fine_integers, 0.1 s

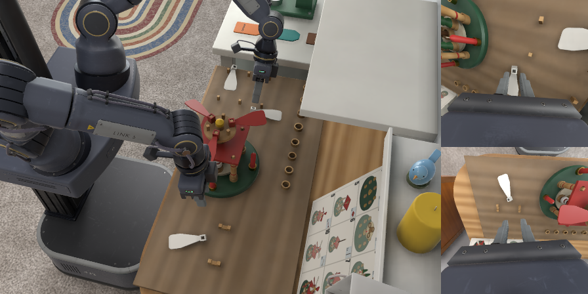R 478 -222 207, 11 0 -99, -12 99 -1, 26. L 511 223 67, -8 -38 -92, -14 92 -37, 22. Base. Camera 672 -711 1106, -17 56 -81, 97 25 -3
47788,-22197,20687,-1762,30309,-44,2648,51119,22274,6657,1811,-29730,5879,2243,0,0,0

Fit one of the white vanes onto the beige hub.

47574,-27662,17819,-300,30094,-98,2648,51090,22288,6594,1813,-29763,5858,2243,-8,-2,-5
